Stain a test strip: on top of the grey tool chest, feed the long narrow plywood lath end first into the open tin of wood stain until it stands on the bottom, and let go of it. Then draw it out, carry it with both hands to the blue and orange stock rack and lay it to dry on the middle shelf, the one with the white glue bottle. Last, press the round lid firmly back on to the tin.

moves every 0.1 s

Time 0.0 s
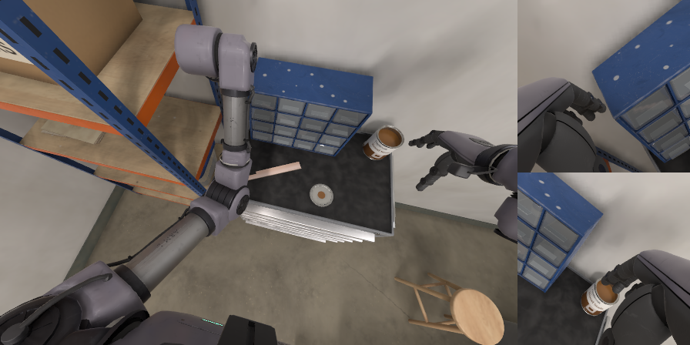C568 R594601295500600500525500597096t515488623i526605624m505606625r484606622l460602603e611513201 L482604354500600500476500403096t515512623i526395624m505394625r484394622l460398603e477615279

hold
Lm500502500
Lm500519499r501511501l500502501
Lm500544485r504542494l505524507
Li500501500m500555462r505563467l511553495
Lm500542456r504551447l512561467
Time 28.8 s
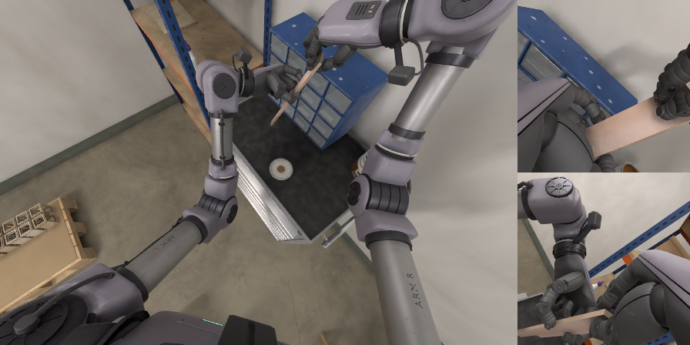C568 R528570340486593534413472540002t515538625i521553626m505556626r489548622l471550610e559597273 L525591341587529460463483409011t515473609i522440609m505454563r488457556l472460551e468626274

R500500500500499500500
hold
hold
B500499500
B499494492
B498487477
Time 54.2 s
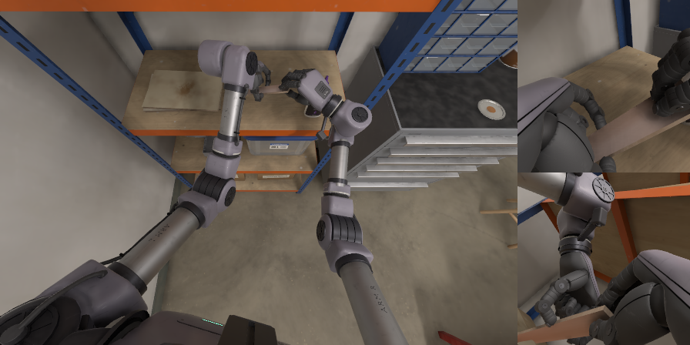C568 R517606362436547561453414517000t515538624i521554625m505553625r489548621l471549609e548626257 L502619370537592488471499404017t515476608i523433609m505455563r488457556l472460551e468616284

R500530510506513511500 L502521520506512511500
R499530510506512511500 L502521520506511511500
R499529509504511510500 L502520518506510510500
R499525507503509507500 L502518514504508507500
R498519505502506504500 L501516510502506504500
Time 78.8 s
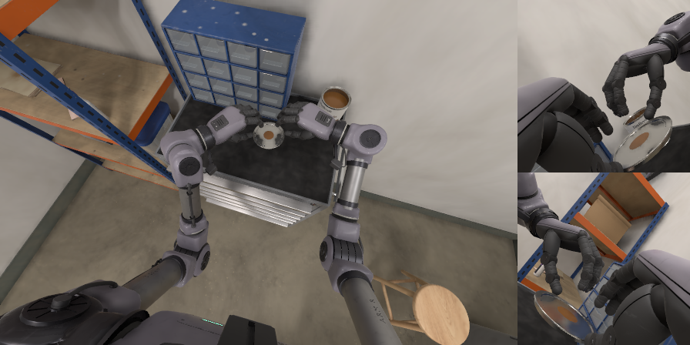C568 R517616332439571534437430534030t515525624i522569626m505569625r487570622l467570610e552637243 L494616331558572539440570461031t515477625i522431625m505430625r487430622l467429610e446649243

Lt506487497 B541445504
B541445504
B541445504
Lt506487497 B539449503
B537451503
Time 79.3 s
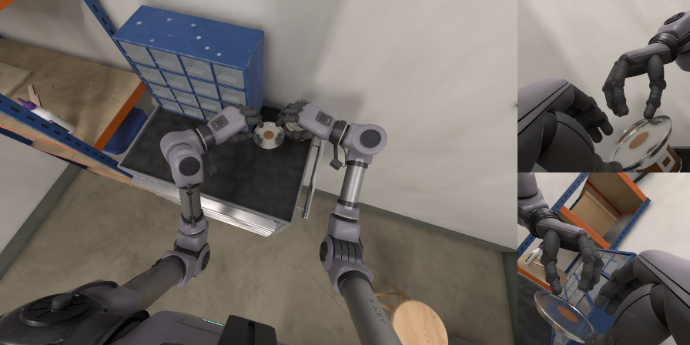C568 R517616332439571534437430534029t515525624i522569626m505569625r487570622l467570610e552637243 L494616331558572539440570461031t515476624i522431625m505430625r487430622l467429610e446649243

Rt506511498 Lt507487497 B532456503
L502500499 B529460503
B526466503
Lt506487497 B521473502
B515480501
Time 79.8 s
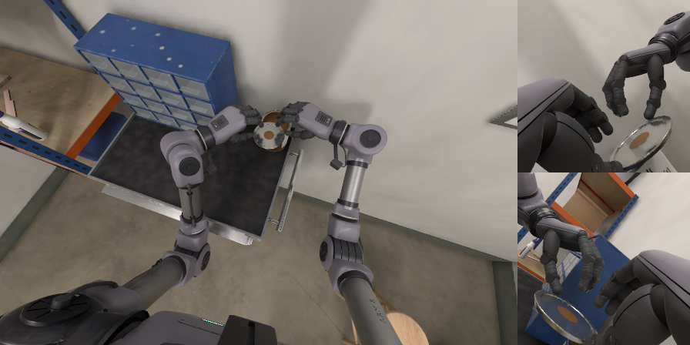C568 R517616332439571534437430534030t515524624i522569626m505569625r487570622l467570610e552637243 L494616331558571539440570462030t515476624i522431625m505430625r487430622l467429610e446649242

B509487501
Lt506487497 B504495500
hold
hold
hold
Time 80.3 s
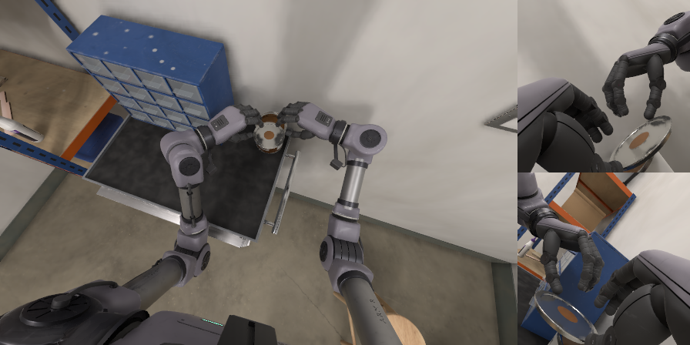C568 R517616332439571534437430534030t515524624i522569626m505569625r487570622l467570610e552637243 L494616331558572539439570461030t515476624i522431625m505430625r487430622l467429610e446649243

hold
hold
hold
R497501503 L504500503
R498501508500499501500 L504501507500499498500
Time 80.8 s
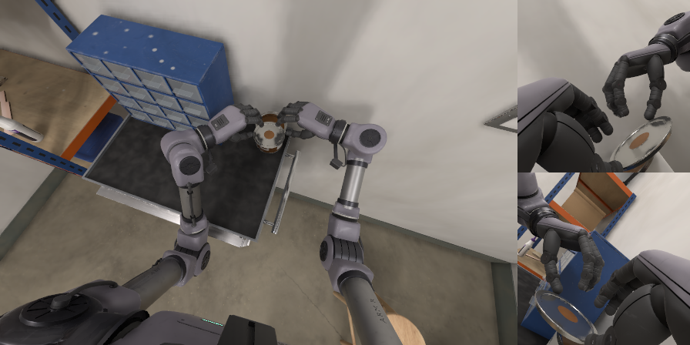C568 R517616333439571534437430534030t515524624i522569626m505569625r487570622l467570610e552637243 L494616332558572539440570461030t515476624i522431625m505430625r487430622l467429610e446649243

R498502514500498501500t507512497 L505502513500498498500
R499503520500498501500 L506504518500498499500t506487497
R500504523499498502500 L507505521500497499500
R500505524499498502500 L507505522500497498500
R500506522500498501500t506512498 L507505520500498498500t506487498
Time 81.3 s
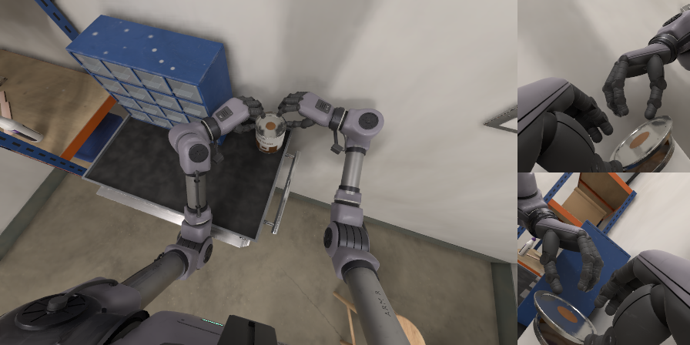C568 R519618344437571531436430531031t515523624i522569626m505569625r487570622l467570610e554630252 L495619342557572541442570459030t515475624i522431625m505430625r487430622l467429610e448647248

R499506518500498501500 L506506517500498499500
R498506512 L505507511
R497507506 L504507506500499498500
R496507502 L503506502t506488498
R496506500t506513498 L503505501
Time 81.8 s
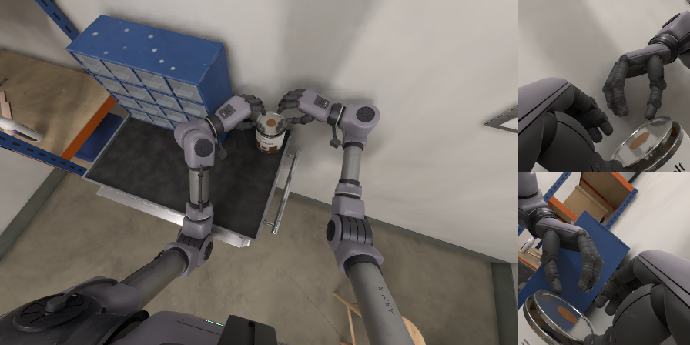C568 R519621349437571530435430530031t515523624i522569626m505569625r487570622l467570610e555625256 L496622346556571542442570458030t515475625i522431625m505430625r487430622l467429610e448647249

R496504500 L504503501t506489497
L504502500
R496501499t506514497
L503501500
Lt506489498
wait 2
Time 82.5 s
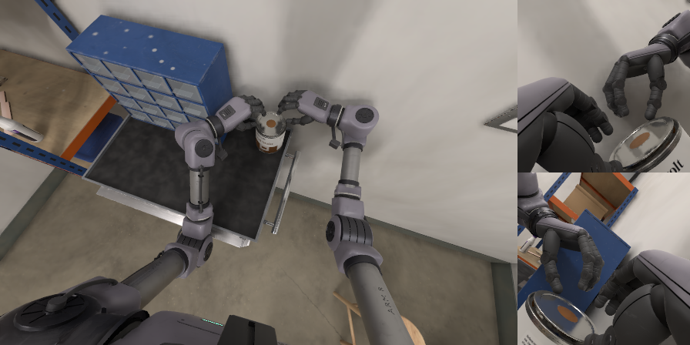C568 R519622349437572530435430530031t515524625i522569626m505569625r487570622l467570610e555626256 L496623346556571542442570458030t515475624i522431625m505430625r487430622l467429610e448647249

R498500500 L502501500
R500500500 L500501500
R502500500 L498500499
R504500500t505510498 L496499499t504491498
R505500501500500501500t503507499 L495499499t503493499
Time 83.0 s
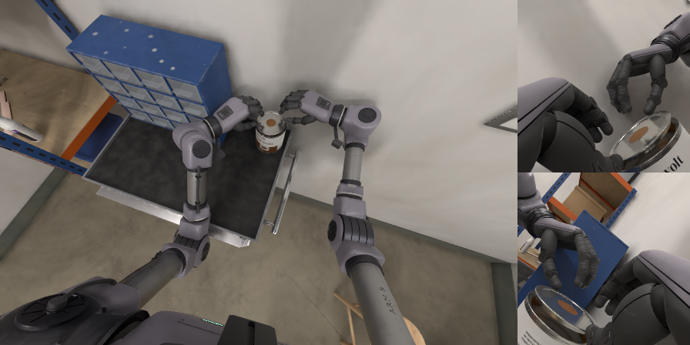C568 R521622349436571530436430530021t519533623i522569626m505569625r487570622l467570610e556625256 L494623346556571542443570458023t519469623i522431625m505430625r487430622l467429610e446647249

R506498501t501503499 L494498500t501496499
R506493501t499499500 L493494500t499500500
R505489501t496492502 L495490499t496507501
R499489500t496490502 L501489500t496508501
R492490499 L508490501t497507501
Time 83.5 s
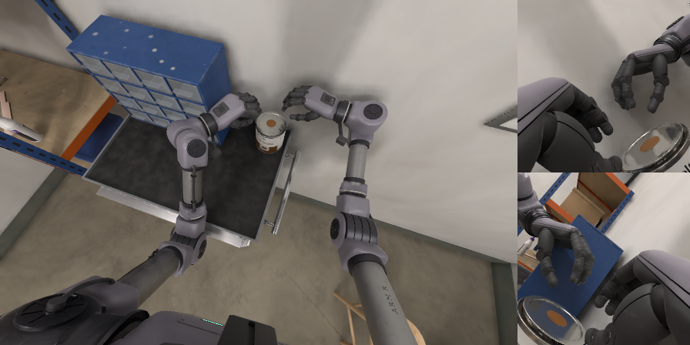C568 R522618349436571530436429530027t516527624i522569626m505569625r487570622l467570610e557624257 L493619346557571542443571458027t516473624i522431625m505430625r487430622l467429610e443647250

R486495498 L513494501
R484499498t499498500 L515499502
R486502498 L513502502
R490502499 L509502501
R495502499 L504501500t500501500
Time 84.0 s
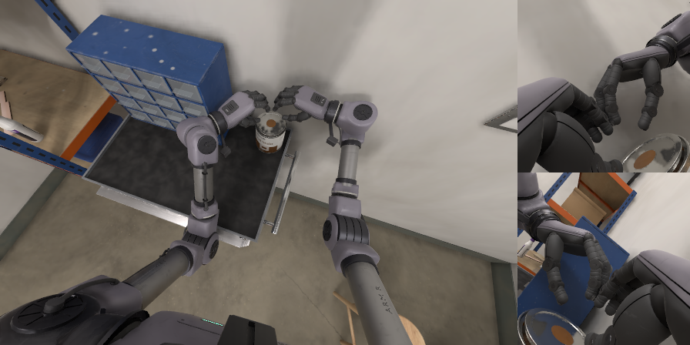C568 R515618348436571530436429530030t515525624i522569626m505569625r487570622l467570610e552625256 L499618347557571542443571458029t515475624i522431625m505430625r487430622l467429610e453645251

hold
hold
hold
R500502501 L500503500
R500505501 L500506500
R500508500 L500508500
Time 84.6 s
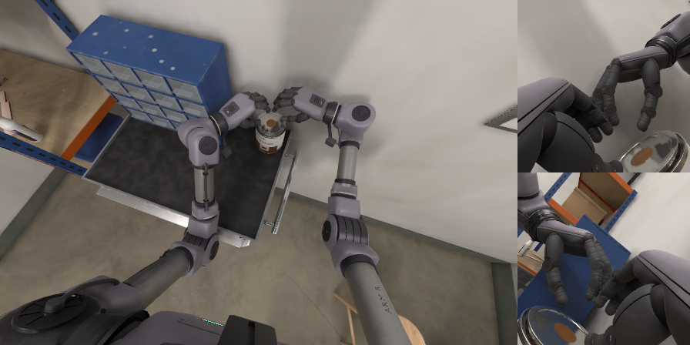C568 R515619348436571530436429530030t515525624i522569626m505569625r487570622l467570610e552626256 L499620347557571542443571458030t515476624i522431625m505430625r487430622l467429610e453646250

R500509500 L500508500
R500508500 L500508500
R500506500 L500507500
R500506500 L500506500
R500507500 L501507500
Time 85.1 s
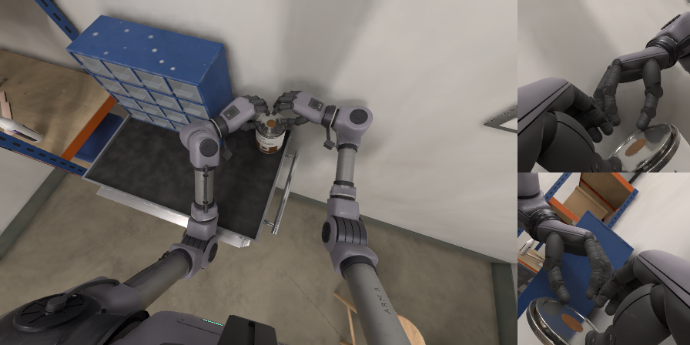C568 R515623348436571530436429530027t516528624i522569626m505569625r487570622l467570610e552627255 L499623347557571542443571458026t516472623i522431625m505430625r487430622l467429610e452646248

R500507500 L501508500t499505501
R499508499t499495501 L501508500
R499508499t499493502 L501508500t499509503
R498508500t499490502 L501509500t499511503
Rt498488502 Lt499513503
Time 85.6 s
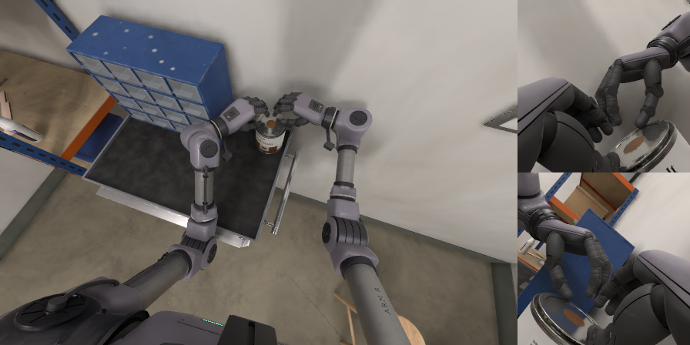C568 R516624348436571530436429530022t517532623i522569626m505569625r487570622l467570610e552627255 L499624346557570542444571458022t516467623i522431625m505430625r487430622l467429610e451647247

Rt497486503 Lt498516503
Rt497484503 Lt498518503
Rt497483503 Lt498519503
Rt496481503 Lt497521503
Rt496480502 Lt497522503
R498506499t495479502 L501507500t497524502
R498504499t495478502 L501504500t497525502
R498500499t495477502 L501501500t496526502
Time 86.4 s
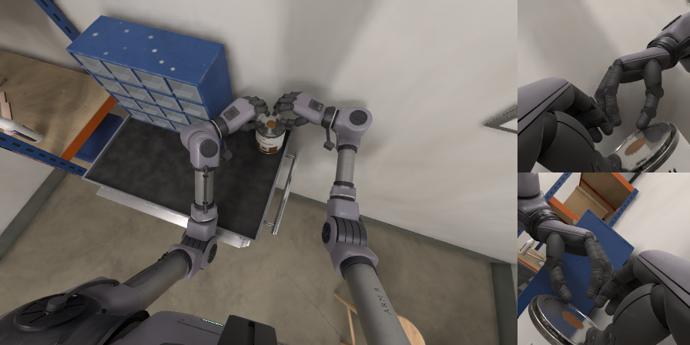C568 R515623348436571530436429530025t516529623i522569626m505569625r487570622l467570610e552627255 L499623347557570542444571458025t516471624i522431625m505430625r487430622l467429610e452647248

R499494499t495477502 L500495499t496525501
R500490499t495479501 L499491498t496524501
R501490499 L499491498
R501492499t498491499 L500492499t498512500
R500495499t500498500 Lt499506500
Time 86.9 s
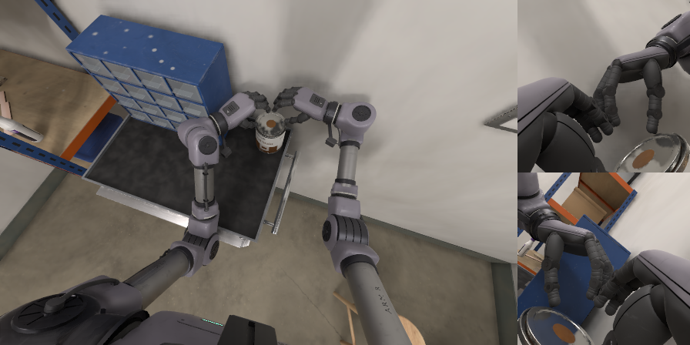C568 R515618348436571530436429530047t511508625i522569626m505569625r487570622l467570610e552626256 L499619347557571542443571458047t513492625i522431625m505430625r487430622l467429610e453645250

Rt503512500 Lt500497500
Rt503516500 Lt502485500
Rt503514499 Lt502483499
Lt502487499
R500500500t501501499i500502500m500502500r500502500l500502500 L499499500t501497499i500497500m500497500r500497500l499497500
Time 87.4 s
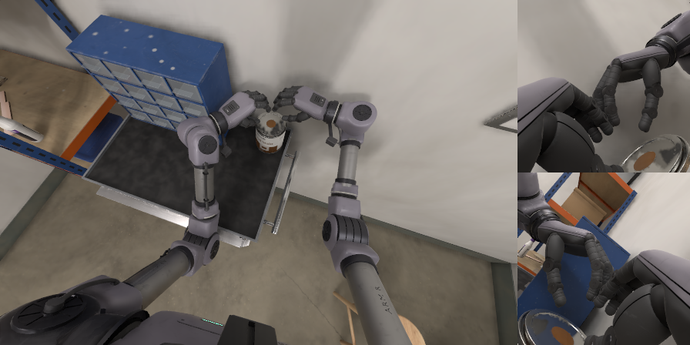C568 R515618348436571530436429530032t514522625i522569626m505569625r487570622l467570610e552626256 L500618347557571542443571458034t514480625i522431625m505430625r487430622l467429610e453645250

R501497499t500496500i501506500m500505500r500505500l499505500 L498497498t501504500i501493500m500493500r499493500l499494500
R501493497t500492500i501509500m500508500r499508500l498508500 L497494496t500509500i501490500m500490500r499490500l498491500
R503488492t500490500i501510500m500510500r499510500l498509500 L495489492t500510500i501490500m500490500r499490500l498491500
R504484487t500491500i501508500m500508500r499508500l498507500 L492483487
R507479481t500495500m500505500 L488479479
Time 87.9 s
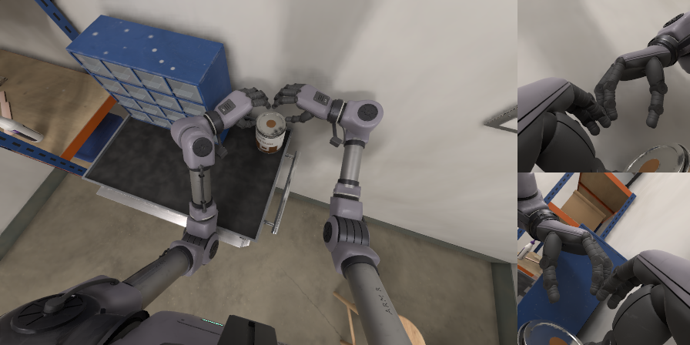C568 R516613345436571530436429530052t515514624i524580626m505580625r486580622l465581610e553627255 L497613343557571542443571458054t515488625i524419625m505418626r486418622l465418610e452645250

R509476477 L486476474
R509477475l500501500 L485477472
R508481477 L486481474
R506486483 L490486480
R504492489 L494491488
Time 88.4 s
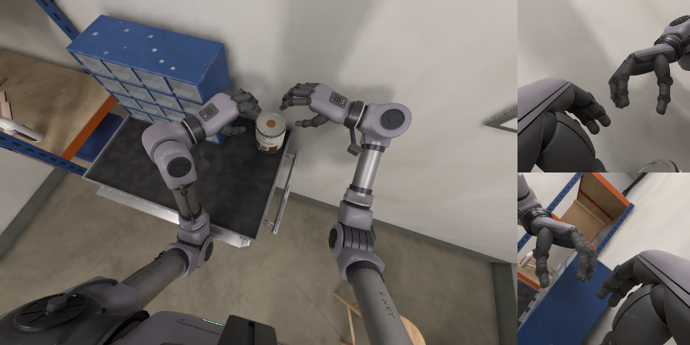C568 R521602333436571530436429530056t515512624i524582626m505582625r486582622l464583610e557630251 L490602329557571542444571458056t515489625i524418625m505418625r486417622l465418610e448647249

R502496495 L497496495
hold
hold
hold
hold
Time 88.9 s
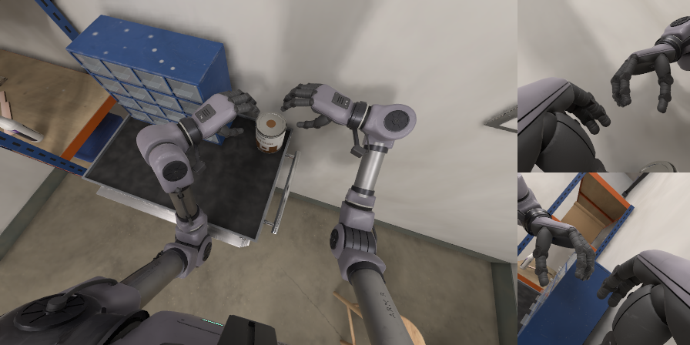C568 R521601331436571530436429530056t515512624i524582626m505582625r486582622l464583610e558630250 L489601328557571542443571458056t515489625i524418625m505418625r486417622l465418610e447647249

hold
hold
hold
hold
hold
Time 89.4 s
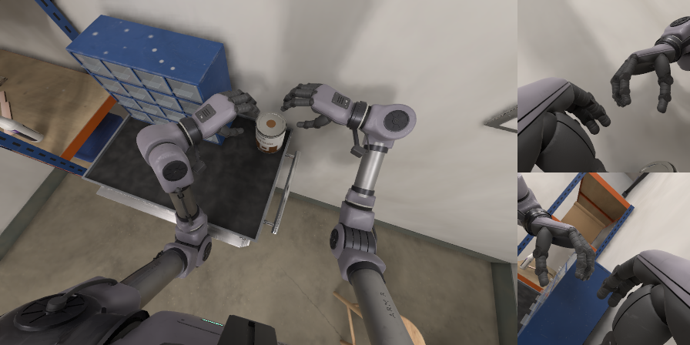C568 R521601331436571530436429530056t515512624i524582626m505582625r486582622l464583610e558630250 L489601328557571542443571458056t515489625i524418625m505418625r486417622l465418610e447647249

done
